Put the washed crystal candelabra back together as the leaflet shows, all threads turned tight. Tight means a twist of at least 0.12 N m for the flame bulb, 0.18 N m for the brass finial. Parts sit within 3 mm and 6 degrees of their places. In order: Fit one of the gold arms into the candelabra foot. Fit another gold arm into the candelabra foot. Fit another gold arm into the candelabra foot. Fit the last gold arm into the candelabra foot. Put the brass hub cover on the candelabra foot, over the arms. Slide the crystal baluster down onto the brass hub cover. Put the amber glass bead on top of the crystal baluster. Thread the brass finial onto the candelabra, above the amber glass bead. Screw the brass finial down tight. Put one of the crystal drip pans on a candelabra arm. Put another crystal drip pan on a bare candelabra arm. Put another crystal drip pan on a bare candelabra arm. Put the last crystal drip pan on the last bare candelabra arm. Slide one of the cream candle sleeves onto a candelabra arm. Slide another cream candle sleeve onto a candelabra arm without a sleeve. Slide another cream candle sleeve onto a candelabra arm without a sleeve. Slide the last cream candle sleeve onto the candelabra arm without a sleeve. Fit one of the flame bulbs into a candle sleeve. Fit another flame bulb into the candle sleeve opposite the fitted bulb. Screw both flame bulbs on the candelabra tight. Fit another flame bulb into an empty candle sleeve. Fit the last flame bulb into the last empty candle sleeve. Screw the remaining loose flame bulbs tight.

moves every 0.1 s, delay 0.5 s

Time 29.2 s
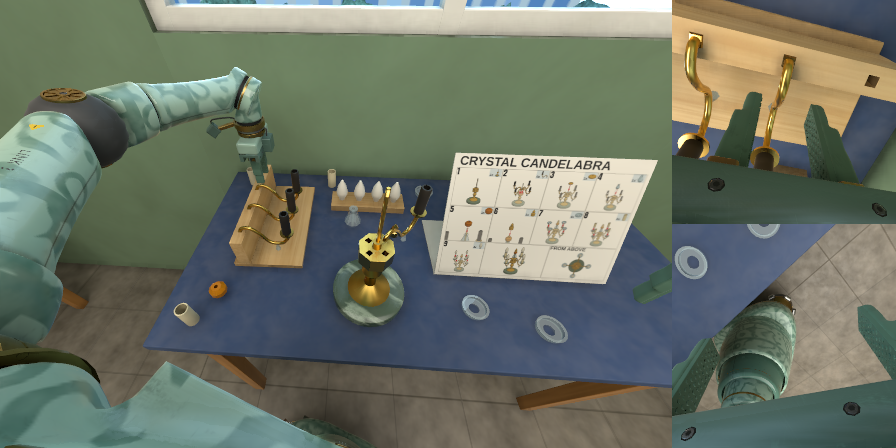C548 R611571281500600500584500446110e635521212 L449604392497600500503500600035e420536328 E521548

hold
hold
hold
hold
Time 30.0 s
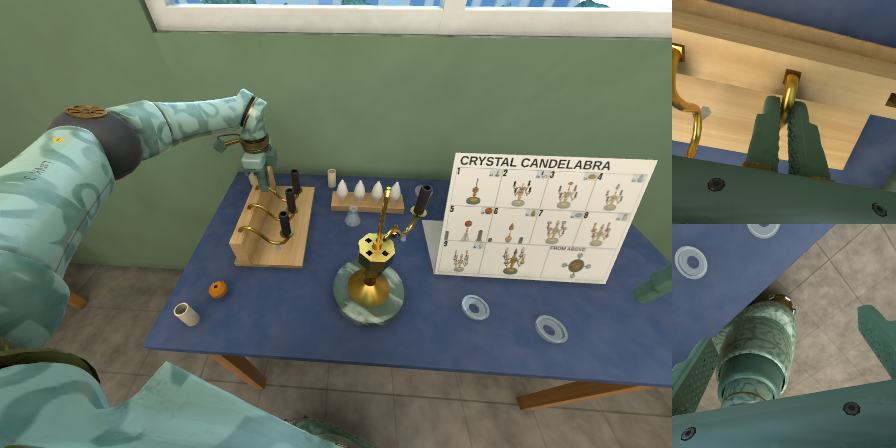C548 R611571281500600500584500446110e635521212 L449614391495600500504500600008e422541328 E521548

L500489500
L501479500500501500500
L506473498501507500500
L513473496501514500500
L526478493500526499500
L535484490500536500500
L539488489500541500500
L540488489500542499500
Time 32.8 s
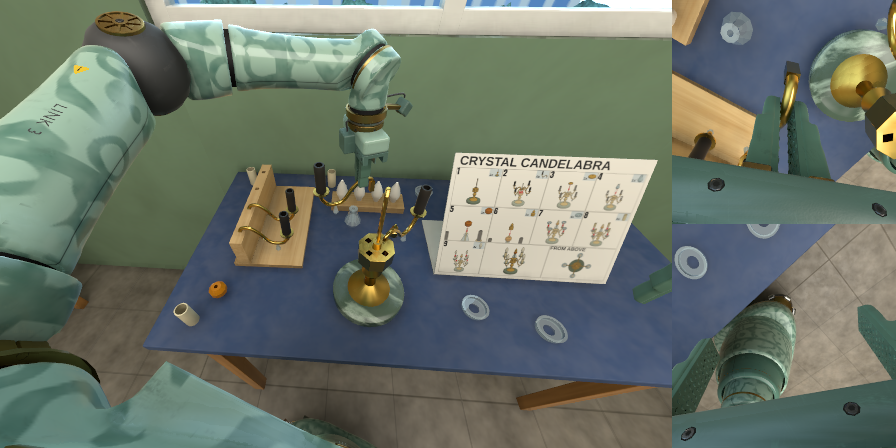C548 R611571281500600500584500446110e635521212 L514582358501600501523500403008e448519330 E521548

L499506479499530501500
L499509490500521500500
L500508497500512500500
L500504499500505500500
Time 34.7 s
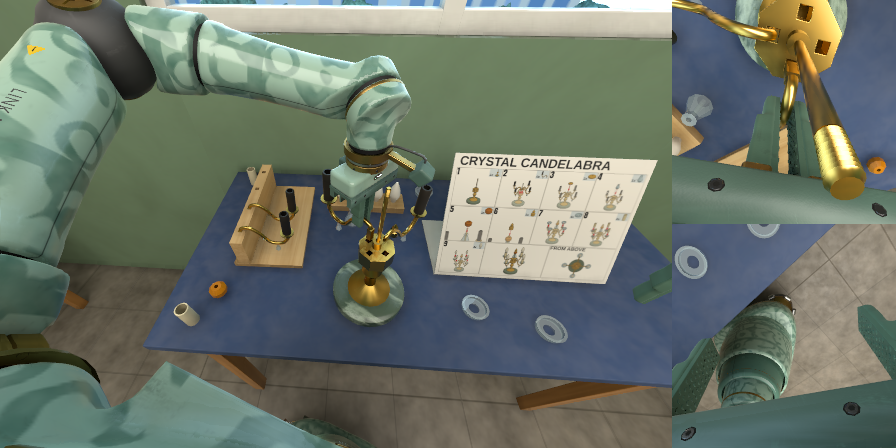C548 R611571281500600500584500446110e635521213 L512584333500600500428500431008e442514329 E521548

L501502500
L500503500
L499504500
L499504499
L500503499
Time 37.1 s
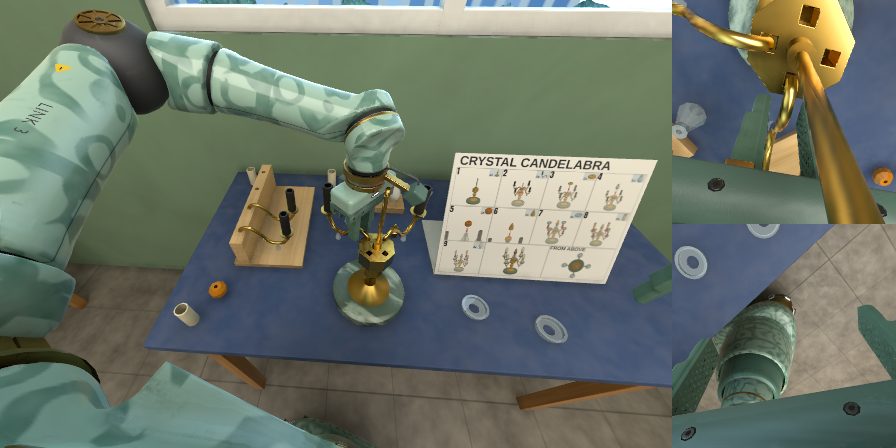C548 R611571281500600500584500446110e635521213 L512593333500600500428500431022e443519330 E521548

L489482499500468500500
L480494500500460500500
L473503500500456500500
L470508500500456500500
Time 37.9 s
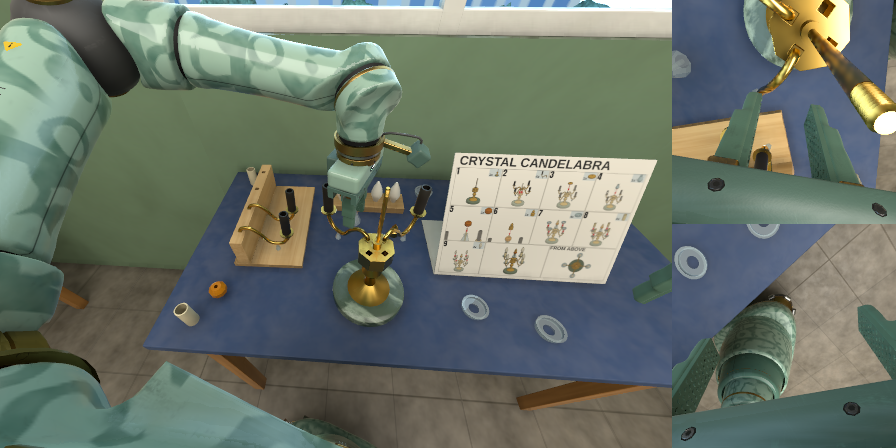C548 R611571281500600500584500446110e635521213 L508581333500600500464500407035e437513328 E521548

L468510500500455500500
L469510501500455500500
L470510503500455500500
L471511504500456500500
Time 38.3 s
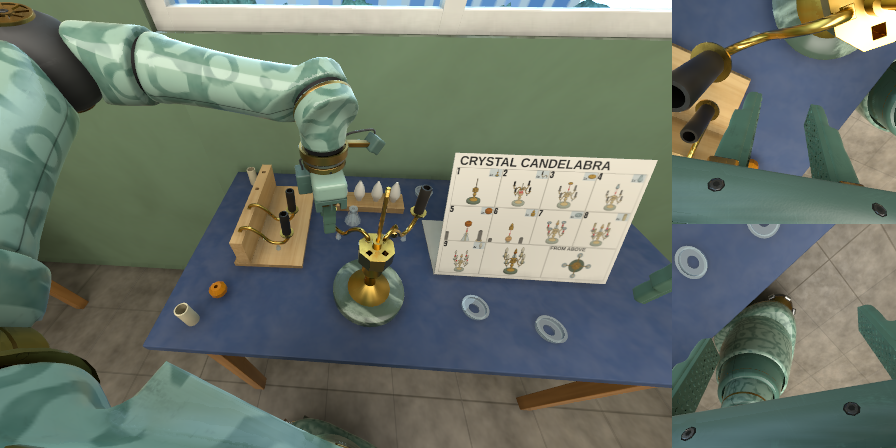C548 R611571281500600500584500446110e635521212 L495585333501600501528500404035e424518327 E521548

L472510506500455500500
L473510507500456501500e479506488
L473509510501456501500
L474510511501455501500
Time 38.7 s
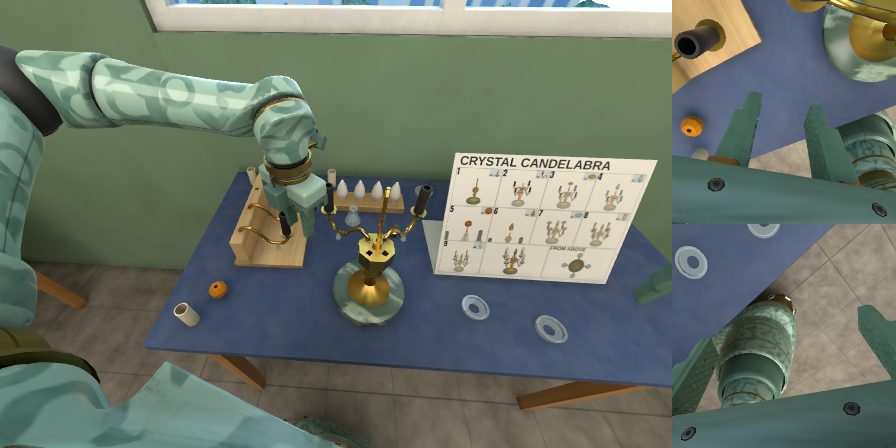C548 R611571281500600500584500446110e635521212 L482589333501600501580500441035e411523323 E521548

L475510513500455500500
L476509515500456500500
L476509517500456501500
L477509517500456501500
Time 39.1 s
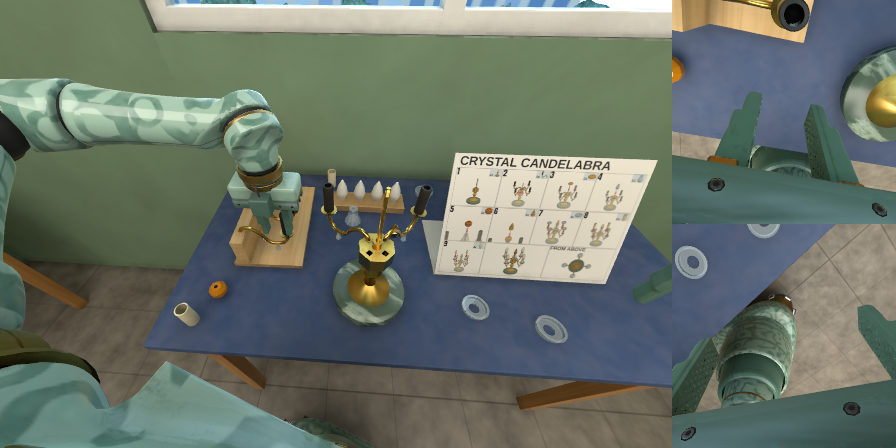C548 R611571281500600500584500446110e635521212 L470594335501600502600499501035e401528318 E521548

L479509518500456501500
L480509520501457500500
L485507516501467500500
L489504512500477500500
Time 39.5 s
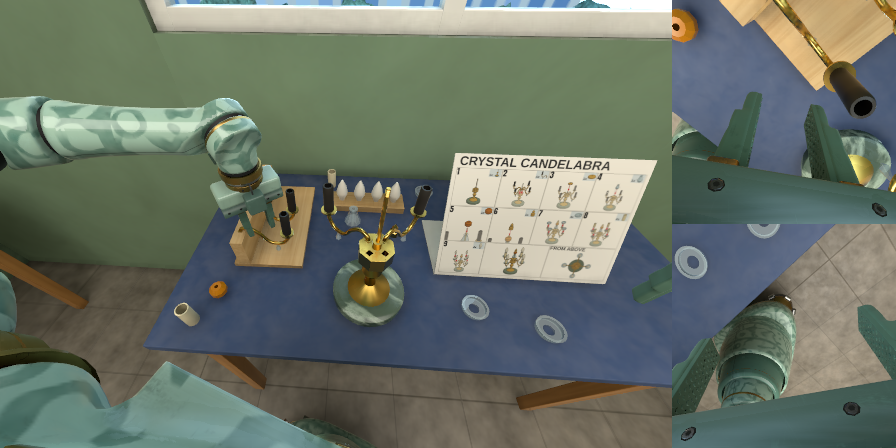C548 R611571281500600500584500446110e635521213 L460598340499600502579500561035e394532313 E521548

L494502506500488501500
L498501503500494501500
hold
L500499500
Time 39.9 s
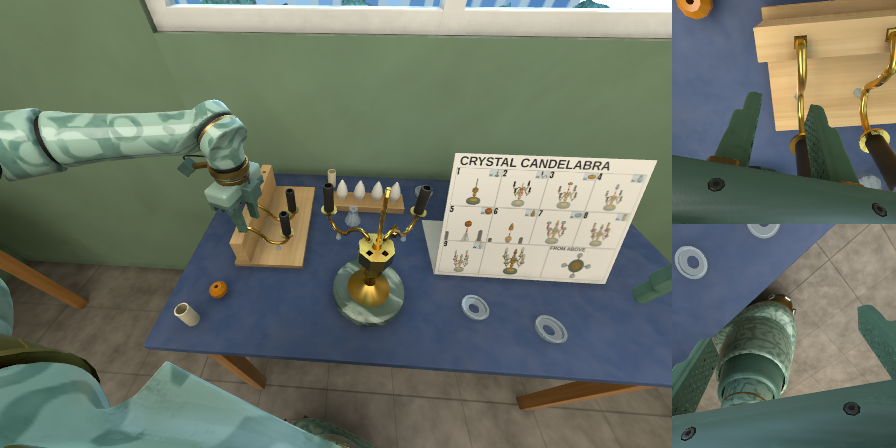C548 R611571281500600500584500446110e635521213 L450602348497600501527500596035e391535311 E521548

hold
hold
hold
L501510499e502499502
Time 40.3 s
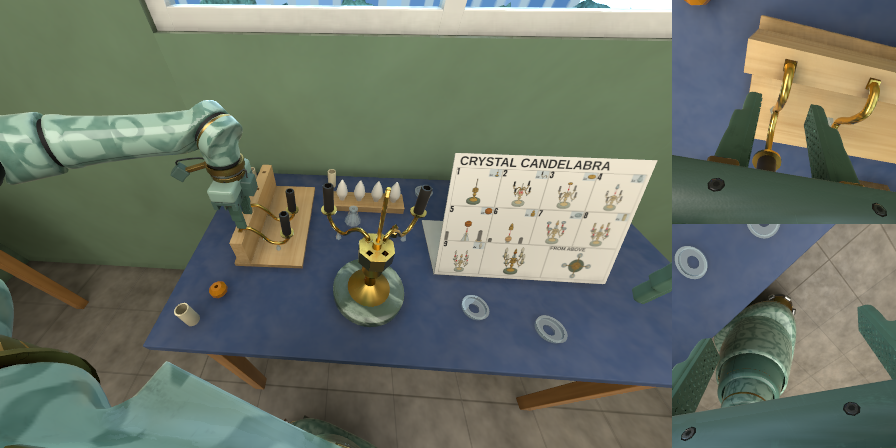C548 R611571281500600500584500446110e635521213 L447604351496600500504500600035e391536311 E521548

L502519499
L501524499
L500522499
L500514499
L500504500501500500465
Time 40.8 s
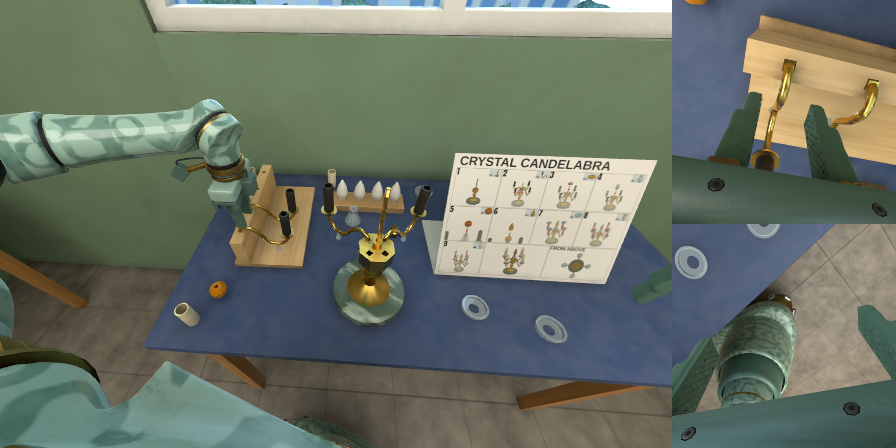C548 R611571281500600500584500446110e635521213 L447604352496600500504500600035e391536311 E521548

hold
L500499500500500500500
hold
hold
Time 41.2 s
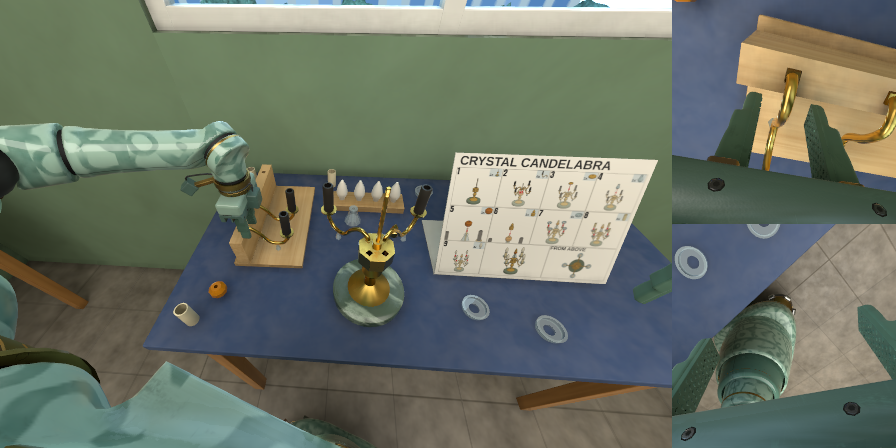C548 R611571281500600500584500446110e635521212 L448613351496600500504500600035e393538312 E521548

hold
hold
hold
L500498499
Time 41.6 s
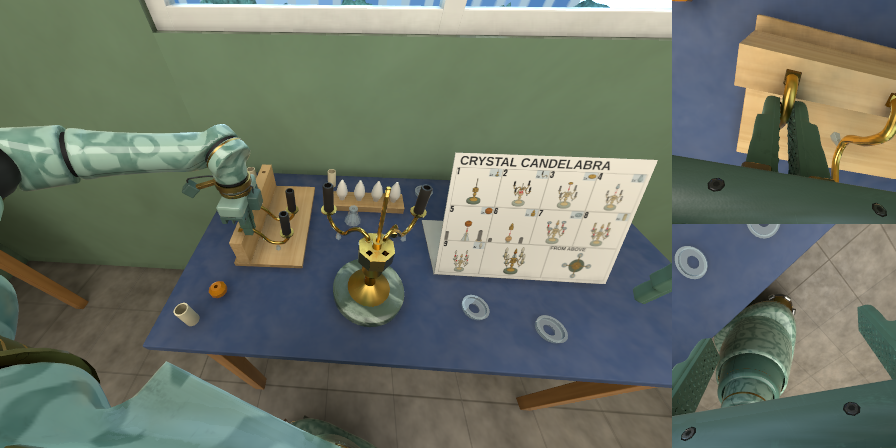C548 R611571281500600500584500446110e635521212 L448614351496600500504500600008e393539312 E521548

L500489499
L500479498500501500500
L503472492500507500500
L507472483500515500500
L514476471500526499500
L519482463499536499500
L523486464499541500500
L526487469499542500500
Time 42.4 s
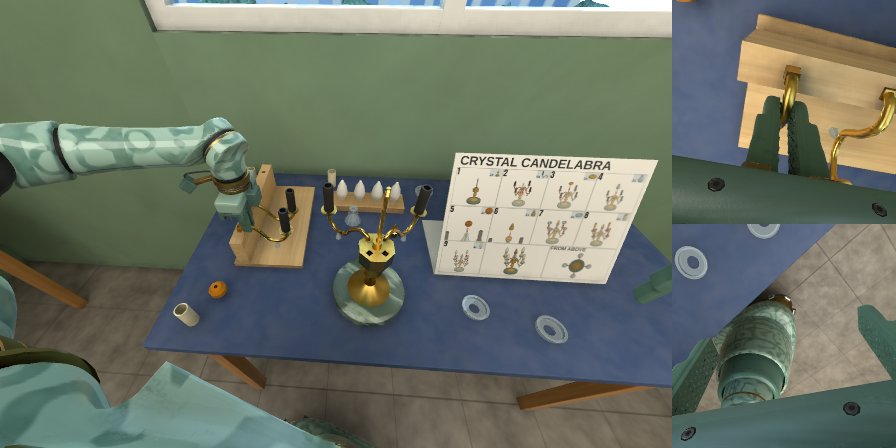C548 R611571281500600500584500446110e635521212 L448609351496600501504500600008e392537311 E521548

L532486473499543500500e516488514
L537484476499542499500e523485518
L543482479499540499500
L547482481499539499500
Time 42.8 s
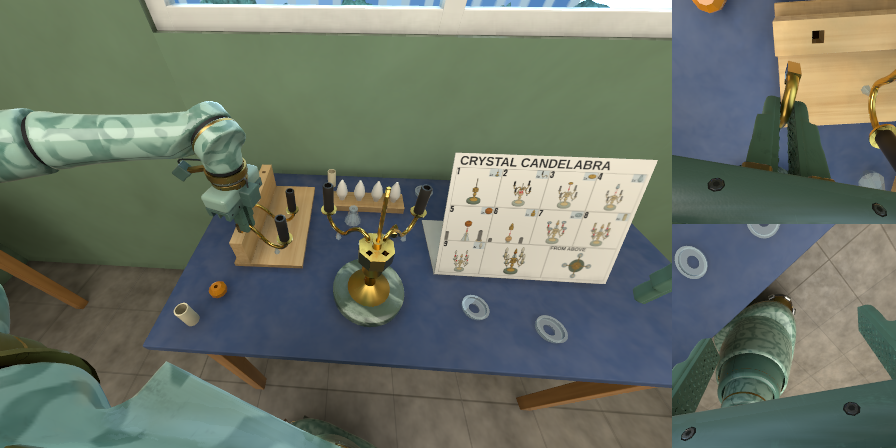C548 R611571281500600500584500446110e635521213 L453600341497600502539499592008e390534310 E521548

L550481485499538500500
L551481487499537499500
L551481488499539499500
L549482489499541499500
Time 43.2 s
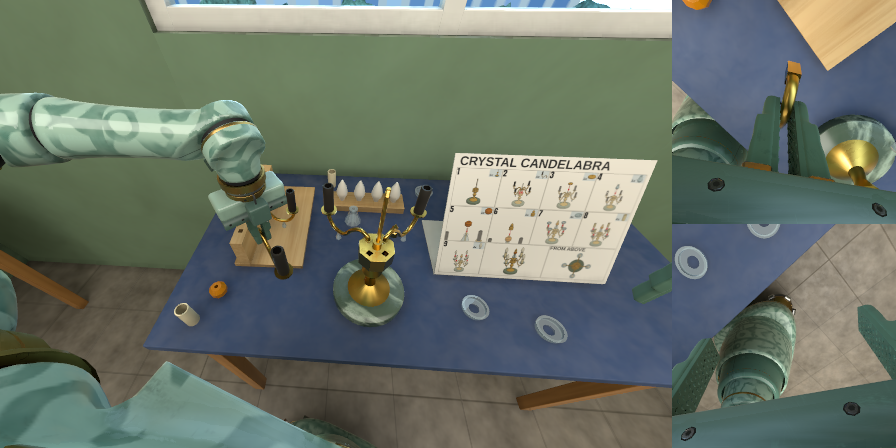C548 R611571281500600500584500446110e635521213 L466594329498600503585500553008e397530315 E521548

L548485489499541500500
L543489490499539500500
L529499493499531499500
L513507497499521499500
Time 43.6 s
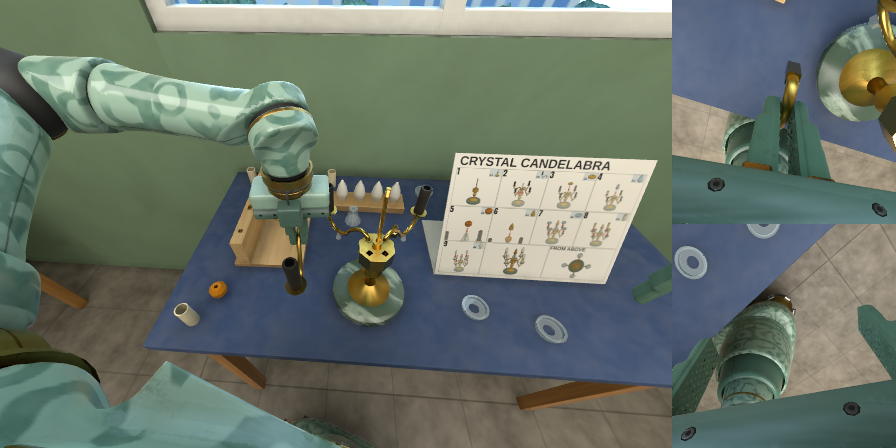C548 R611571281500600500584500446110e635521213 L487586323499600502600501500008e416523325 E521548

L503508500500511499500
L501505500500506500500
hold
L500500499
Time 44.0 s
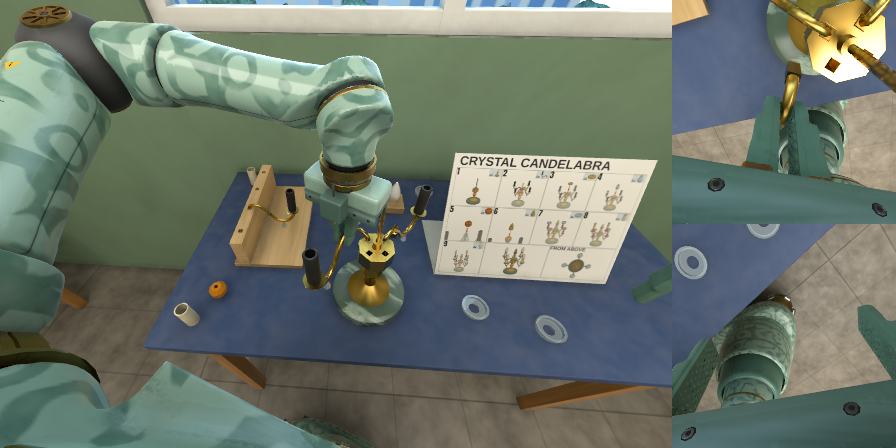C548 R611571281500600500584500446110e635521213 L506580319499600501583501444008e436517329 E521548

hold
hold
hold
hold
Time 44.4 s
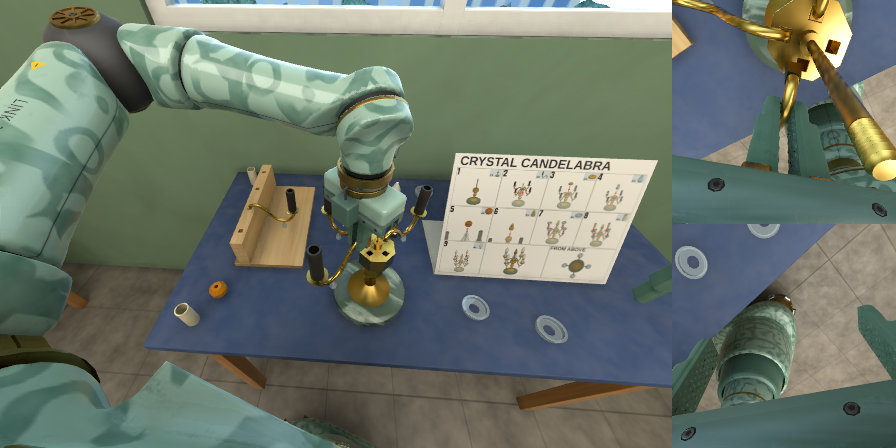C548 R611571281500600500584500446110e635521212 L510583318500600500569500428008e440518329 E521548

L502501497500499500500
L504503495
L504504495500499500500
L503503497
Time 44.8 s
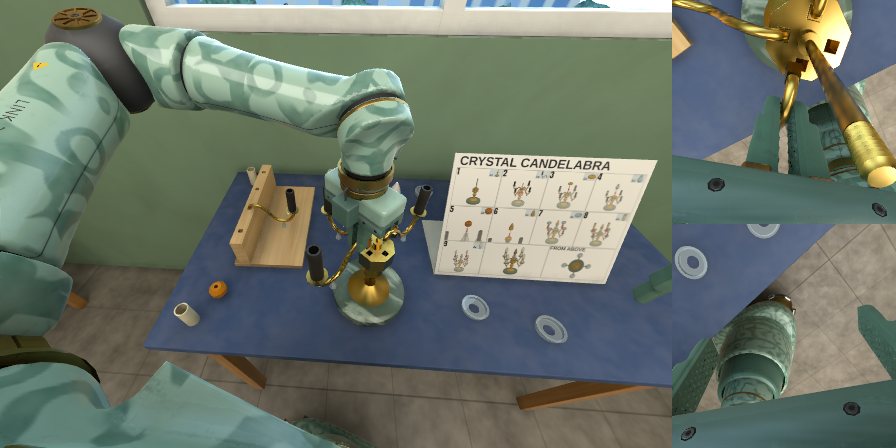C548 R611571281500600500584500446110e635521213 L510583318500600500569500427008e440518329 E521548

hold
hold
L499500499
hold
hold
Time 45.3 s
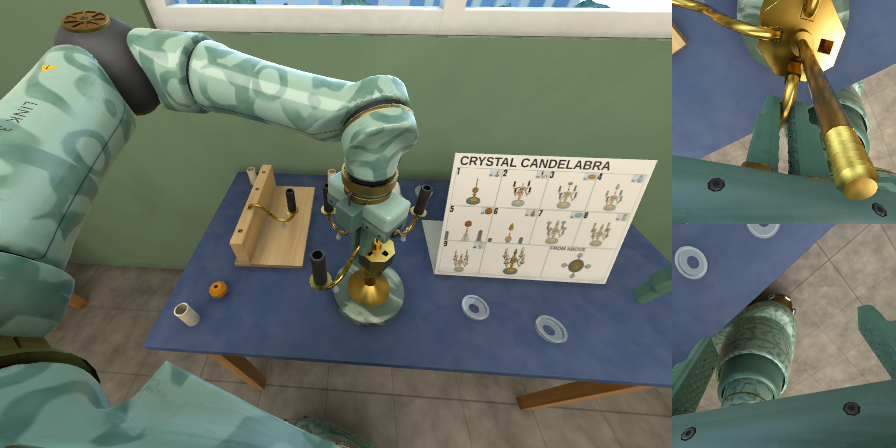C548 R611571281500600500584500446110e635521213 L511584317500600500570500428008e442519330 E521548

hold
L499500500
L500502500
L500504500
L500505500
L499504500
hold
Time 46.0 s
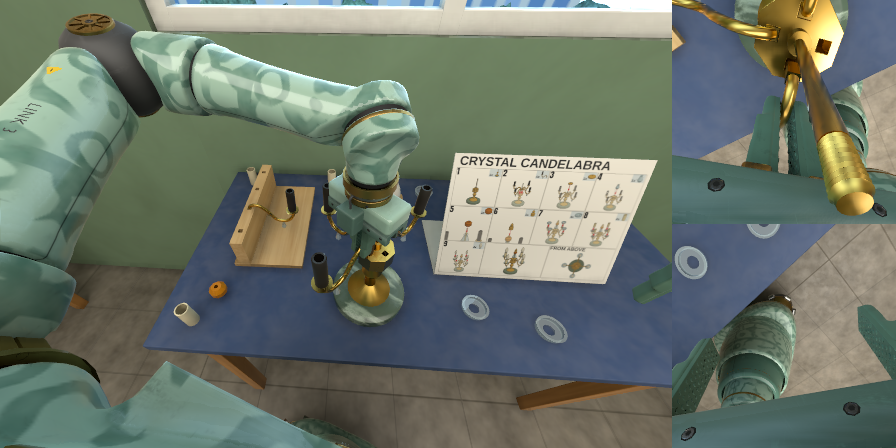C548 R611571281500600500584500446110e635521213 L512585317500600500570500429008e442519330 E521548

L500502500
hold
hold
L500506500
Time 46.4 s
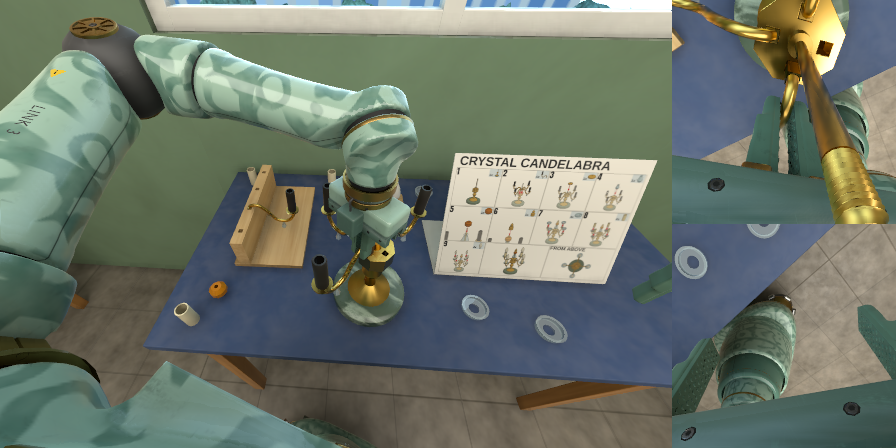C548 R611571281500600500584500446110e635521213 L512586317500600500570500429008e442520330 E521548

L500512500
L500514500
L500511500
L500506500
L500503500500499500514
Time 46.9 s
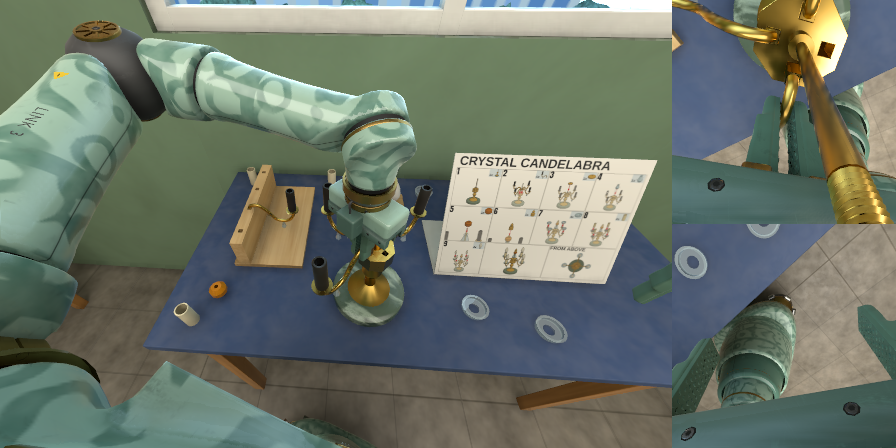C548 R611571281500600500584500446110e635521213 L512587317500600500570500428008e442521330 E521548

hold
L499500500500500500500
L499499499
hold
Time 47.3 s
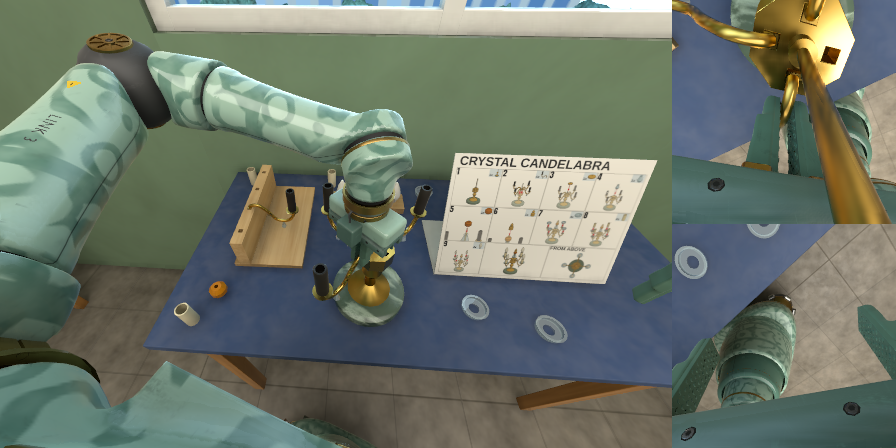C548 R611571281500600500584500446110e635521213 L512592317500600500570500428008e443524331 E521548

hold
L500498500
L500488500
L499478500500498500513
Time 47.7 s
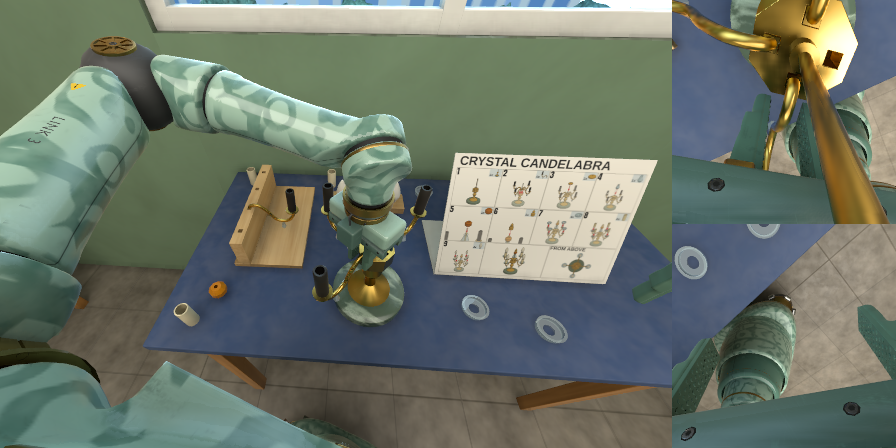C548 R611571281500600500584500446110e635521212 L512593317500600500570500429022e443524331 E521548

L494470500500489500500
L485471502500479500500
L469485506501469500500e468492495
L454502509501462500500
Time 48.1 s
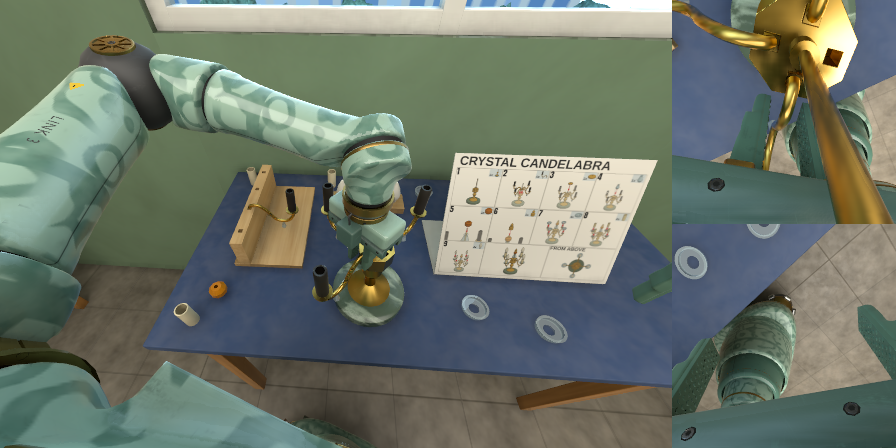C548 R611571281500600500584500446110e635521212 L512592317500600500570500429022e443524331 E521548

L453511512500459500500
L458512516500457500500
L460513523500456501500
L460515530500456501500
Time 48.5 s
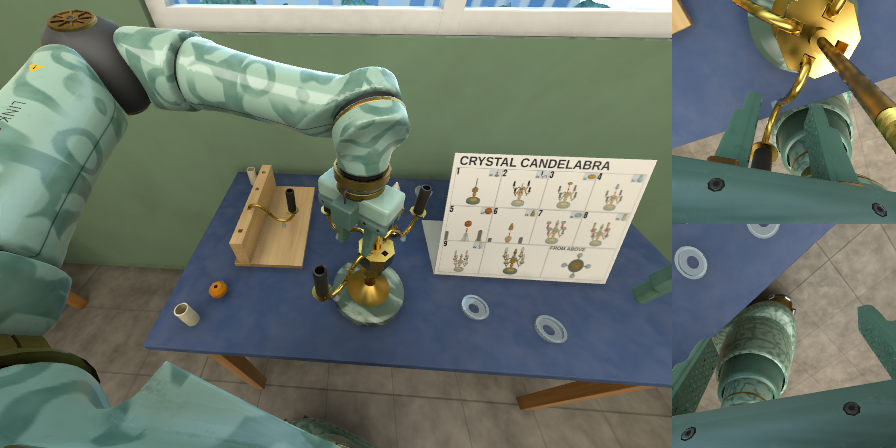C548 R611571281500600500584500446110e635521213 L507581318500600501583500445035e439519330 E521548

L460516536501459500500
L461516540501461500500
L464516542501465501500
L466516545501467501500
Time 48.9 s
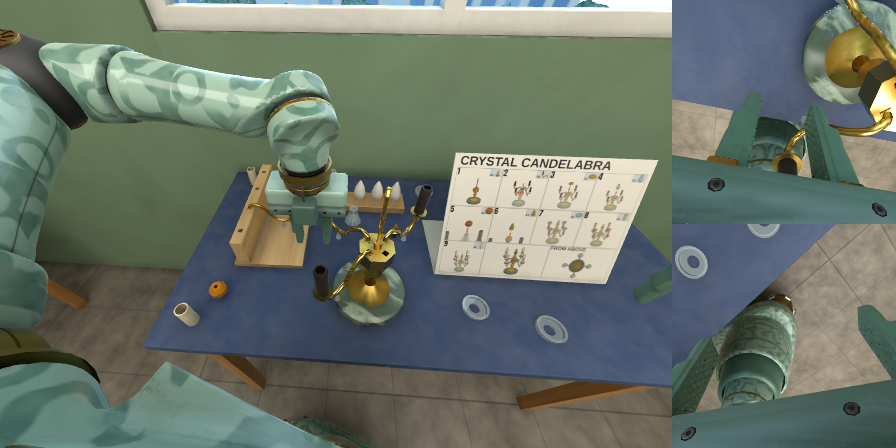C548 R611571281500600500584500446110e635521212 L489585323500600501600500503035e420522326 E521548

L468515546501467501500
L468515546500466501500
L468515547501464501500e501506501
L470515545501464500500e504505503
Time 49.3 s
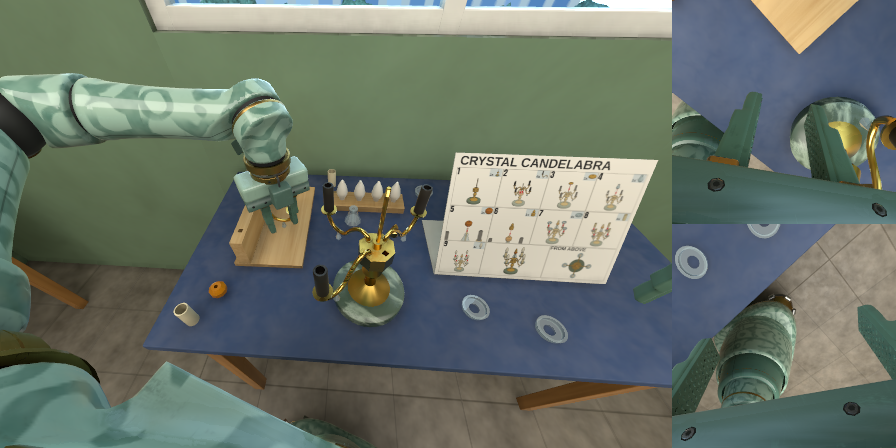C548 R611571281500600500584500446110e635521212 L472592338499600501581500558035e405528320 E521548

L477512536501470500500
L485508524501479501500
L492503513501489501500
L496501506501495500500
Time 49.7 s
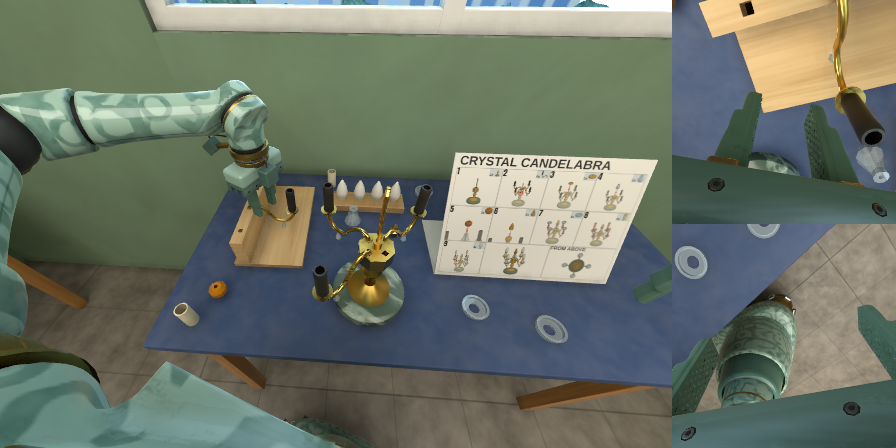C548 R611571281500600500584500446110e635521212 L458598357497600500544501590035e400533318 E521548

hold
L500500501
hold
hold
